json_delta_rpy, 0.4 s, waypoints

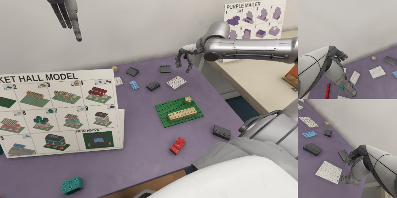R 535 -523 89, 0 2 -100, 100 3 0, 42, tips 14 21 134, 25 80 135, 7 79 135, -11 43 71. L 679 -104 324, 0 0 -100, -100 0 0, 104, tips 9 10 133, 25 -112 135, 6 -113 135, -11 -113 131. Base. Camera 120 -45 535, 55 -35 -75, -54 -84 0

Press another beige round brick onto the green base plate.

{"right": {"position": {"x": 116.4, "y": 111.3, "z": -3.5}, "rotation": {"roll": -0.4, "pitch": 0.0, "yaw": 15.0}, "thumb": {"thumb_x": 0.1, "thumb_y": 0.1, "thumb_z": 0.0}, "index": {"index_x": 0.0, "index_y": -0.2, "index_z": 0.0}, "middle": {"middle_x": 0.0, "middle_y": 1.0, "middle_z": 0.0}, "ring": {"ring_x": 0.0, "ring_y": 0.1, "ring_z": -0.2}}, "left": {"position": {"x": 0.6, "y": 0.5, "z": -0.4}}}
